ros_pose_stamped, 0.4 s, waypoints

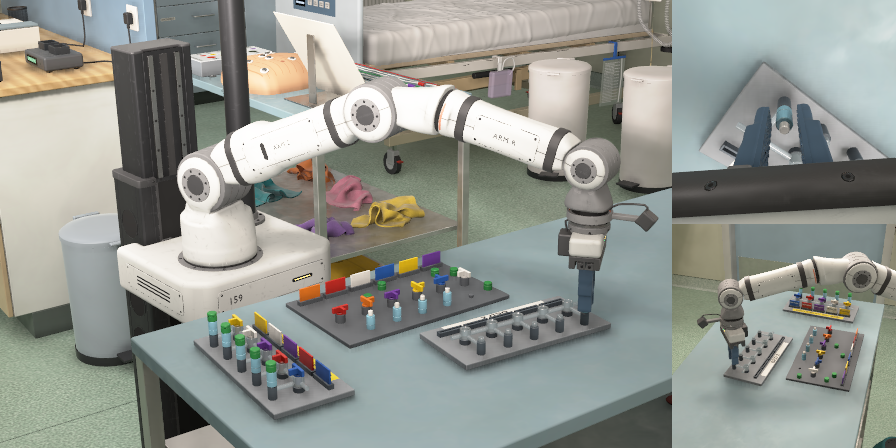R 757 234 915, 1 0 -100, 53 -85 0, 22. Base. Camera 1713 -1031 1604, -74 59 -34, 63 77 -3
pose: {position: {x: 0.7572, y: 0.2338, z: 0.9145}, orientation: {x: -0.961, y: -0.278, z: -0.004, w: 0.001}}
gripper: {position: 0.0219}
base: {forward: 0.0000, left: 0.0000, turn_left: 0.000}

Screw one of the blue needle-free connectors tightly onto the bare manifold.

pose: {position: {x: 0.7572, y: 0.2338, z: 0.9144}, orientation: {x: -0.962, y: -0.273, z: -0.004, w: 0.001}}
gripper: {position: 0.0001}
base: {forward: 0.0002, left: 0.0000, turn_left: 0.000}
